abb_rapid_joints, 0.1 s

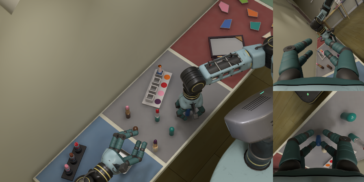R joints 63 53 -77 122 72 -90 16, 385 -172 829, -1 0 -100, 64 77 0, 21, tips 19 -19 131, 19 18 131, -19 13 130, -19 -13 130. L joints 52 75 -71 116 -6 50 119, 396 99 1010, 0 -100 0, -71 0 -71, 31, tips 19 24 131, 19 -24 131, -19 -24 131, -19 24 131. Torso joints 650. Base. Camera -62 527 2288, 38 -37 -85, -74 -67 -4
T_ROB_R: MoveAbsJ [62.6,53.4,-77.3,121.5,71.5,-90.2,16.2], vmax, fine, tool0;
T_ROB_R: g_MoveTo 20.7;
T_ROB_R: Set_thumb [18.6,-18.6,131.3];
T_ROB_R: Set_index [18.6,18.3,131.3];
T_ROB_R: Set_middle [-18.6,12.8,130.2];
T_ROB_R: Set_ring [-18.6,-13.3,130.4];
T_ROB_L: MoveAbsJ [51.6,74.7,-71.4,115.6,-6.3,49.8,118.5], vmax, fine, tool0;
T_ROB_L: g_MoveTo 31.4;
T_ROB_L: Set_thumb [18.6,23.6,130.9];
T_ROB_L: Set_index [18.6,-24.0,130.9];
T_ROB_L: Set_middle [-18.6,-24.2,130.8];
T_ROB_L: Set_ring [-18.6,24.1,131.1];
Set_torso [649.9];
Set_base [0.0,0.0,0.0];

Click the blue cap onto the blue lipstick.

T_ROB_R: MoveAbsJ [65.5,53.5,-74.6,123.1,75.3,-94.2,17.5], vmax, fine, tool0;
T_ROB_R: g_MoveTo 20.6;
T_ROB_R: Set_thumb [18.6,-18.5,131.3];
T_ROB_R: Set_index [18.6,18.2,131.3];
T_ROB_R: Set_middle [-18.6,-2.3,123.3];
T_ROB_R: Set_ring [-18.6,1.6,123.6];
T_ROB_L: Set_thumb [18.6,22.9,130.8];
T_ROB_L: Set_index [18.6,-24.1,130.9];
T_ROB_L: Set_middle [-18.6,-24.3,130.8];
T_ROB_L: Set_ring [-18.6,24.1,131.2];
